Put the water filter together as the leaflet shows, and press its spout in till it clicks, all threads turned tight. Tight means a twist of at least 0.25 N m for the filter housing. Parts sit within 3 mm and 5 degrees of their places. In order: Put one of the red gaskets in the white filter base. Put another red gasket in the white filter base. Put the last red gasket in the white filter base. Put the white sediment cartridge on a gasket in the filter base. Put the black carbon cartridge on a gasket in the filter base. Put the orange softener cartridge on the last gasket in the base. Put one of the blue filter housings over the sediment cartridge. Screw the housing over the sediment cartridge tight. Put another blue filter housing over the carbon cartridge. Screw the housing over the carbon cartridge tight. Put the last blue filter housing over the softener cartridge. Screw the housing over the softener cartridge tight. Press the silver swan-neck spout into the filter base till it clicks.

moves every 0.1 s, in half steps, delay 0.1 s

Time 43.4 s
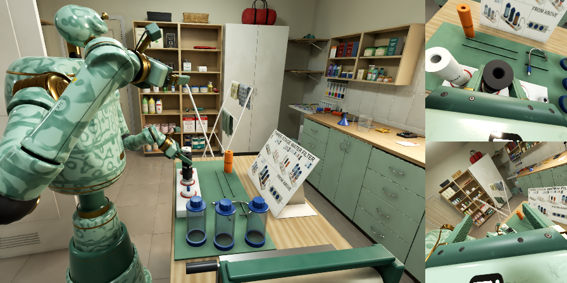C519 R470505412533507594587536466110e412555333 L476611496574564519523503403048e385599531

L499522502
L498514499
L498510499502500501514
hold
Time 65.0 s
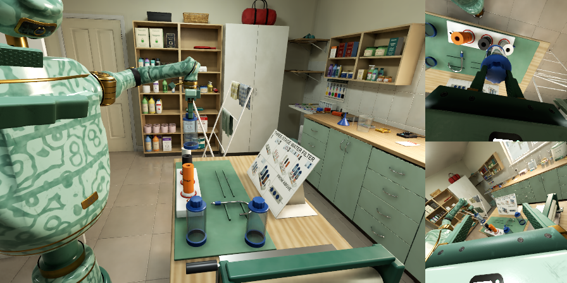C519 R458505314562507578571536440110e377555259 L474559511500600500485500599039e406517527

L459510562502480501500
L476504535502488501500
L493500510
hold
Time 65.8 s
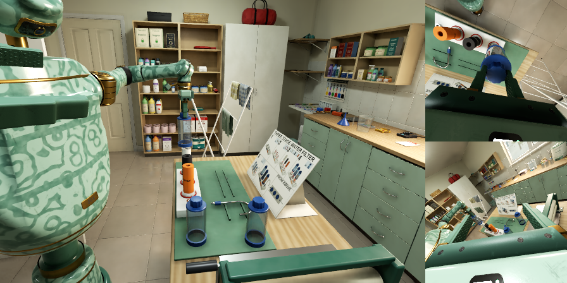C519 R458505314563507578571536440110e377555259 L467561522500600500473500596039e395515526

hold
L506510495499500502500
L513524492e516512502
L509550494499500502500e509518502
L502572497
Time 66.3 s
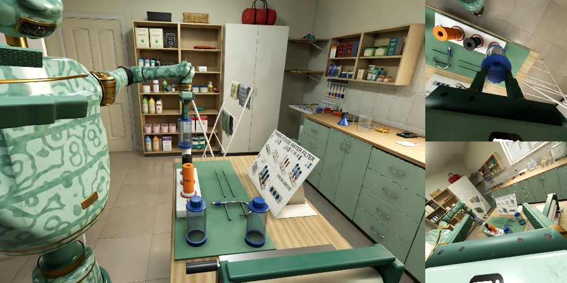C519 R458505314563507578571536440110e377555259 L468564521499600500473500596039e397516526

L498586499
L497592500
L497592500
L498582499500502500500e509514502
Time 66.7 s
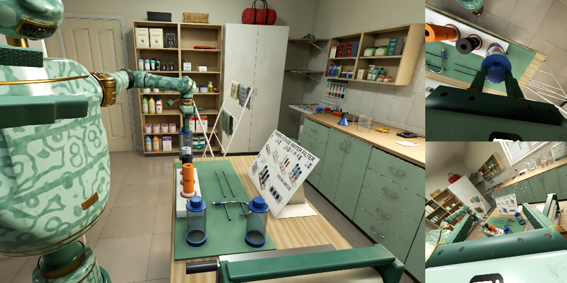C519 R458505314563507578571536440110e377555259 L469585520499600499472500596039e398520527

L498558499
L498534499
L496522499
L497516500
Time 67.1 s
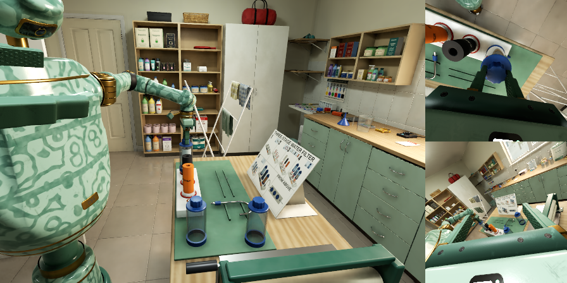C519 R458505314563507578571536440110e377555259 L469596520499600499473500596039e400521527

hold
L497504498
hold
hold
L500498500500500500500
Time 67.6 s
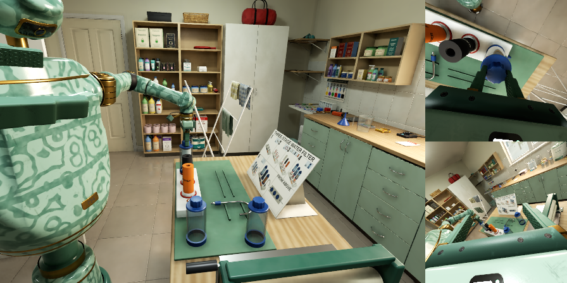C519 R458505314562507578571536440110e377555259 L469598521500600499473501596039e400521527

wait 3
L498500499499540502504
L497502498498582503500
L498502499498596503500e497508500
L498502499496596502500
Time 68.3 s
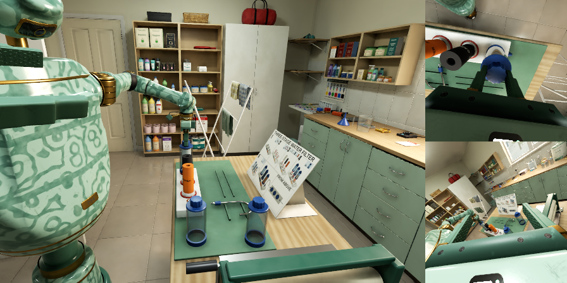C519 R458505314563507578571536440110e377555259 L469598520500600500503500600039e400521527

L498500499495598504500
L498500499495598504500e502510501
L500500500495596504500
L500500500493596502500
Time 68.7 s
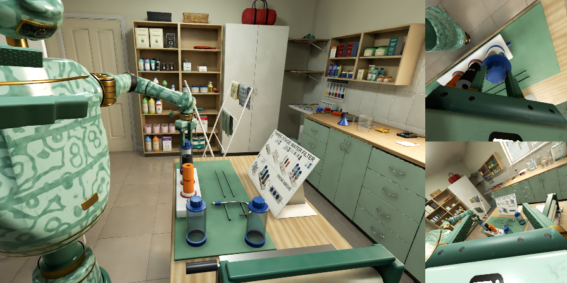C519 R458505314563507578571536440110e377555259 L469598520499600501569500572039e400523527

L500500500492598504500e502508501
L500500500494598505500
L500500500495598504500
L500500500495596504500e504508501
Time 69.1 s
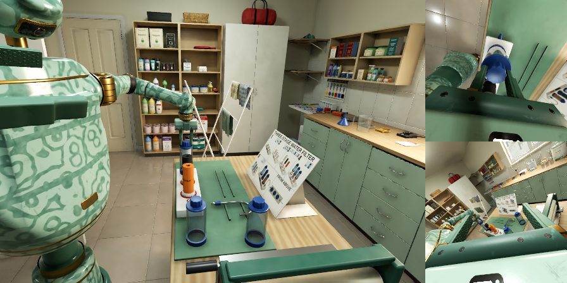C519 R458505314562507578571536440110e377555259 L469598520500600500600500507039e399525527

L500500500496596505500
Re500500500 L500500500496598505500e506512499
L501500498496598505500
L503500500498592506500
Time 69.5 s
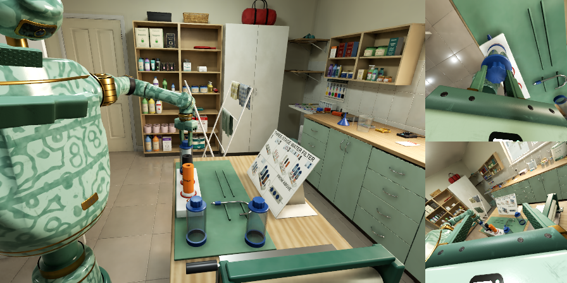C519 R458505314562507578571536440110e377555259 L469598520501600500579499438039e398527527

L503500500499564504500
L503500500500524503513
L503500500500466503500e506504499
L503500500503416502500
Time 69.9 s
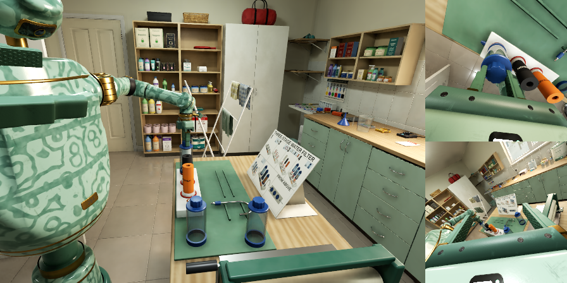C519 R458505314563507578571536440110e377555259 L469598520500600499543499410051e398527527

L500500500504394501500
L497500500504390501500e503490500
L498498499503390500500
L500500500503390500500
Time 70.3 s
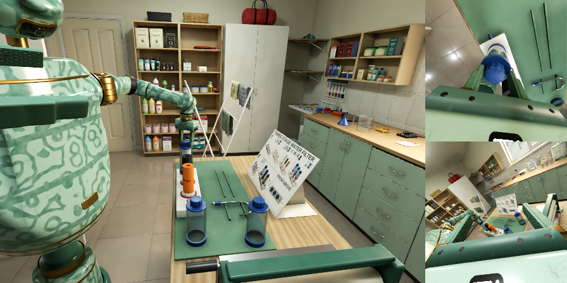C519 R458505314563507578571536440110e377555259 L469598520499600499591501460052e400526527

L499500502504390501500e502494501
L500498500506390499500
L500498500504390498500
L500500500503390500500e502496501
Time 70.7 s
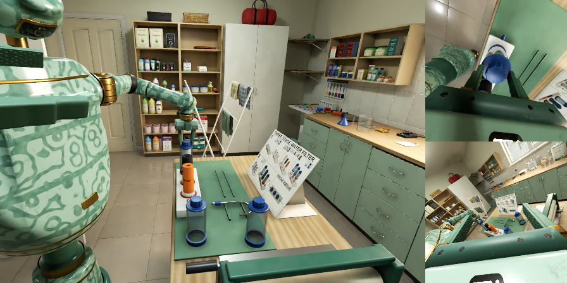C519 R458505314563507578571536440110e377555259 L469598520499600500591501541052e400524527

L500500500503392500500
L500498500504392498500
L498498499503390500500
L498498499503390500500e503494500
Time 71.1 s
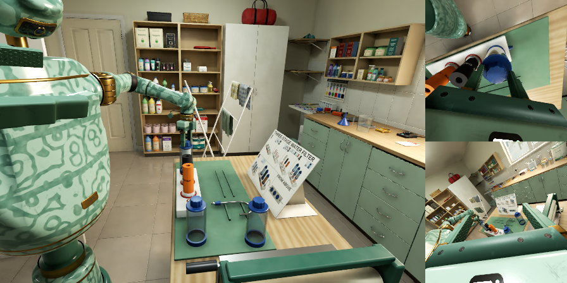C519 R458505314563507578571536440110e377555259 L469598520499600500522501597052e401521527

L500500500503392500500
L499500502504390498500
L499500502503390500500e500492500
L500498500503390500500
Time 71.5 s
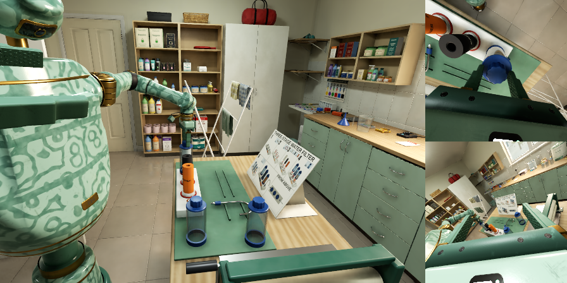C519 R458505314563507578571536440110e377555259 L469598520499600499452500588052e401520527

L500498500503390500500e500496500
L500500500504392498500
L500500500506392499500
L498500499503390500500e500494500
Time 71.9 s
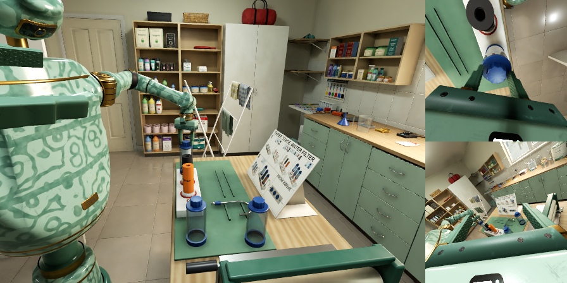C519 R458505314563507578571536440110e377555259 L469598520499600499403499524052e401519527

L500498500503390500500
L500498500503398500500
L500500500503430500500
L500500500501474498482
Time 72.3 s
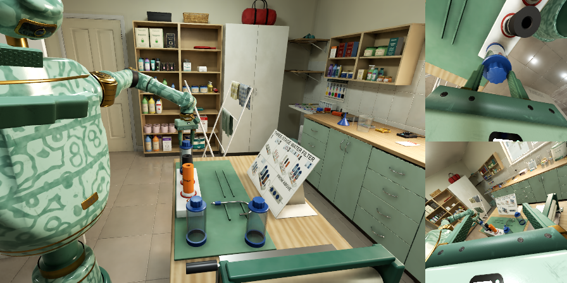C519 R458505314563507578571536440110e377555259 L469598520498600499419498441052e403517527

L500500500498534499500e494508501
L498500499497584500500
L500500500496606502500
L500500500496610502500e494510501
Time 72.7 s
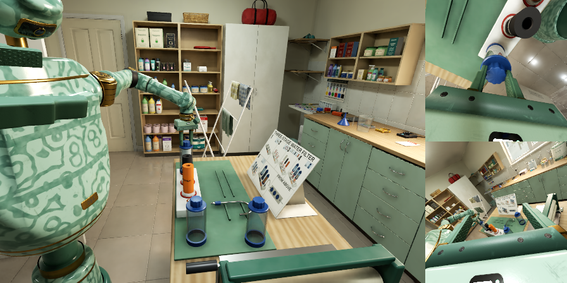C519 R458505314563507578571536440110e377555259 L469598520499600500404499472039e402518527

L500500500496610502495
L502500501495610504500
L502500501496610505500e504510501
L502500501498610503500
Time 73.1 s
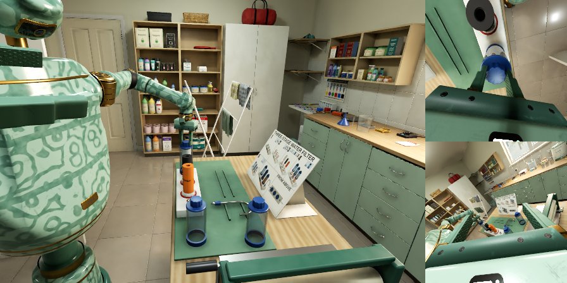C519 R458505314562507578571536440110e377555259 L469598520500600499410500543039e401519527

L502500501498610503500
L502500501498610503500e500508500
L503500500498610503500
L503500500496608502500
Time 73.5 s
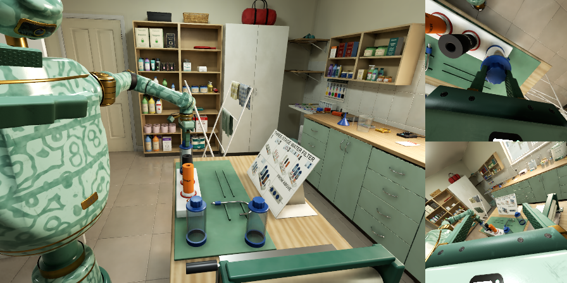C519 R458505314563507578571536440110e377555259 L469598520499600499471500596039e400521527

L503500500496608502500e502512501
L503500500496610502500
L502500497494610501500
L502500497493610502500e502512501
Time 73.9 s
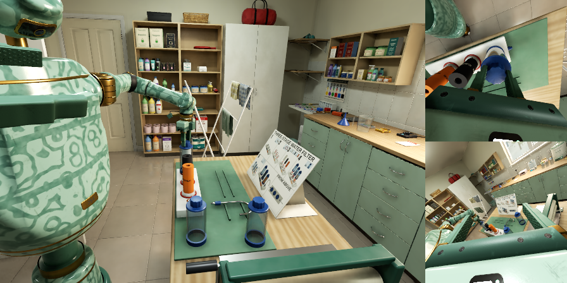C519 R458505314563507578571536440110e377555259 L469598521499600501559500581039e400523527

L502500497493610502500
L502500497493608502500
L501500496494608505500e503508502
L501500496494610505500
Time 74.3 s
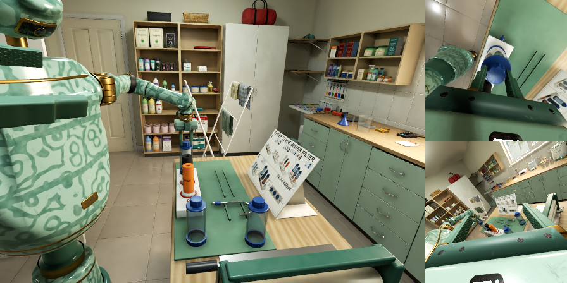C519 R458505314563507578571536440110e377555259 L469598521500600501598499522039e399524527

L501500496494610505500
Re500498500 L501500496495610506500e506510499
L501500496496610505500
L501500496496602505500
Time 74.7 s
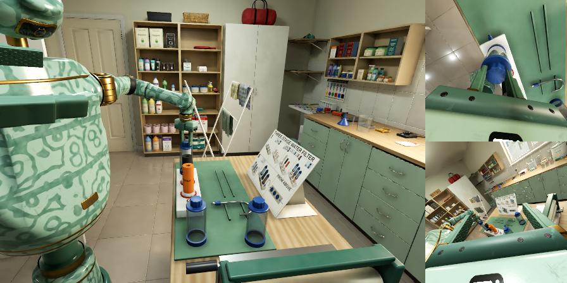C519 R458505314562507578571536440110e377555259 L469598521500600500575500434039e399527527

L500500497498570503500
L500500497498534503500
L500500497499512502500
hold
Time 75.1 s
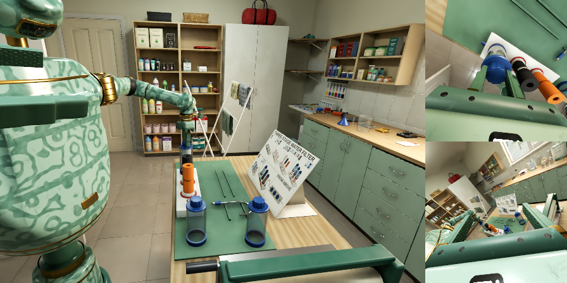C519 R458505314563507578571536440110e377555259 L469598521499600499541500409039e399527527

hold
L500500497502456501513e503502500
L500500497502412501500
L501500498504396501500
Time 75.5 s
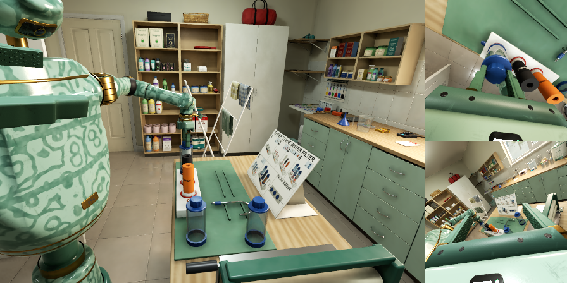C519 R458505314563507578571536440110e377555259 L469598521499600499550500414052e399527527

L500500500504394501500e503492500
L500498500503396500500
L499498502503396500500
L499500502506396499500e502494501
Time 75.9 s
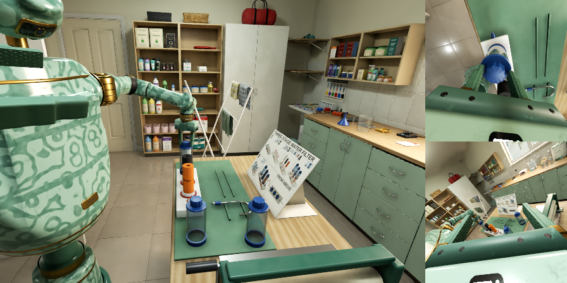C519 R458505314563507578571536440110e377555259 L469598520499600499599501485052e400525527

L500500500506396499500
L500498500503396500500
L498500499503396500500e502498501
L500500500503396500500
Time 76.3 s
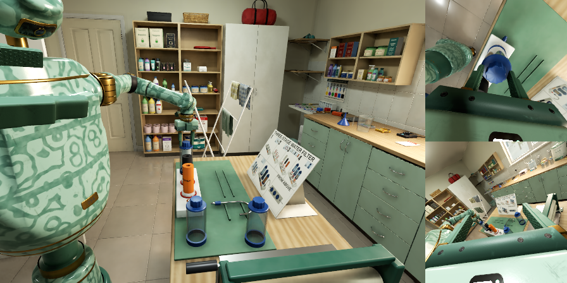C519 R458505314563507578571536440110e377555259 L469598520499600499586501551052e400523527

L500498500504396498500
L498500499504396498500
L500500500503396500500e500496500
L500498500503396500500
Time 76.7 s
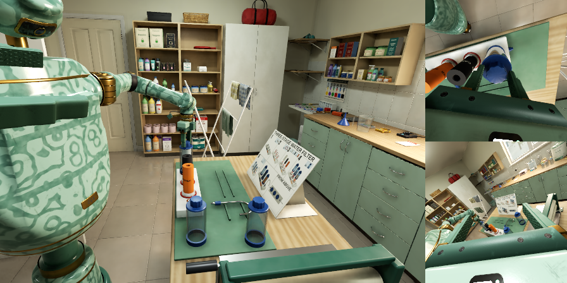C519 R458505314563507578571536440110e377555259 L469599520499600500524500597052e401522527

L500498500503396500500
L500500500504394498500
L499500502504394498500e500496500
L500498500503396500500
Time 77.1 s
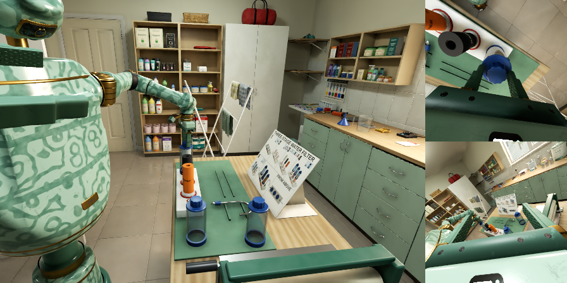C519 R458505314563507578571536440110e377555259 L469599520499600500448500585052e401520527

L500498500503396500500
L500500500503396500500e497496500
L500500500504402498500
L499500502503434500500
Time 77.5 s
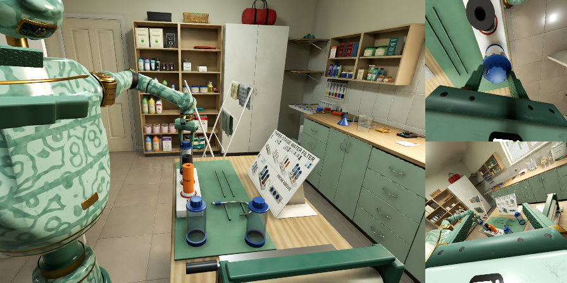C519 R458505314563507578571536440110e377555259 L469599520498600499403499523052e402519527

L498500499500476500482
L500498500498530499500
L500498500497578500500
L500500500497600500500e497510500
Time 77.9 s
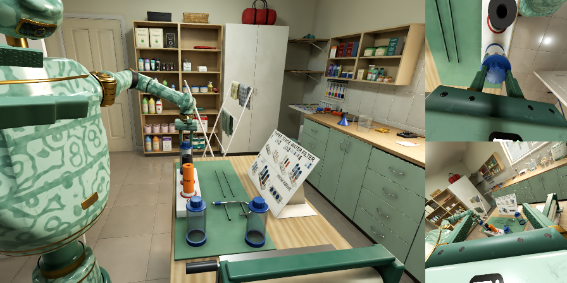C519 R458505314562507578571536440110e377555259 L469599520499600499400499504039e402519527

L500500500497602500500
L500500500496602502500
L500500500496602502500e497508500
L501500498496602502500
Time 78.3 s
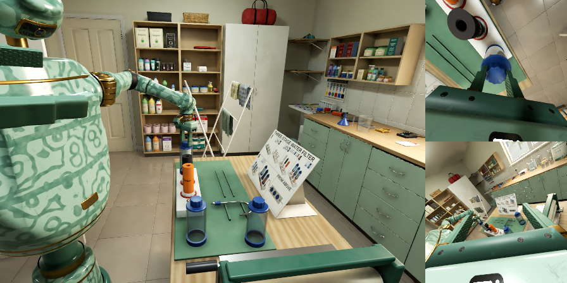C519 R458505314563507578571536440110e377555259 L469599520499600499437500578039e401521527

L501500498497602500500
L501500498497600500500e494508501
L501500498494600501500
L501500498493602502500
